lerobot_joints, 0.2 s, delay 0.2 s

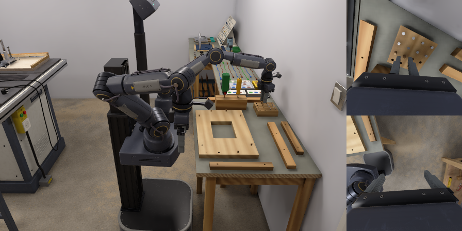R joints -30 -28 -41 91 -39 104 -20, 206 -484 272, 0 0 -100, 0 -100 0, 110. L joints -1 56 -5 42 -16 81 24, 652 252 74, 0 0 -100, 39 -92 0, 20. Torso joints 455. Base. Camera 260 -1264 810, -9 86 -49, 100 10 -2
{"right_j1.pos": -29.6, "right_j2.pos": -28.3, "right_j3.pos": -40.6, "right_j4.pos": 90.7, "right_j5.pos": -39.3, "right_j6.pos": 104.4, "right_j7.pos": -20.4, "right_grip.pos": 100, "left_j1.pos": -1.5, "left_j2.pos": 56.4, "left_j3.pos": -4.8, "left_j4.pos": 42.2, "left_j5.pos": -16.4, "left_j6.pos": 81.2, "left_j7.pos": 24.1, "left_grip.pos": 18, "t1.pos": 454.8, "forward.pos": 0.0, "left.pos": 0.0, "turn_left.pos": 0.0}

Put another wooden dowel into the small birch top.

{"right_j1.pos": -29.6, "right_j2.pos": -28.3, "right_j3.pos": -40.6, "right_j4.pos": 90.7, "right_j5.pos": -39.3, "right_j6.pos": 104.3, "right_j7.pos": -20.4, "right_grip.pos": 100, "left_j1.pos": -1.1, "left_j2.pos": 57.3, "left_j3.pos": -4.9, "left_j4.pos": 43.5, "left_j5.pos": -16.4, "left_j6.pos": 78.9, "left_j7.pos": 24.4, "left_grip.pos": 18, "t1.pos": 454.8, "forward.pos": 0.0, "left.pos": 0.0, "turn_left.pos": 0.0}
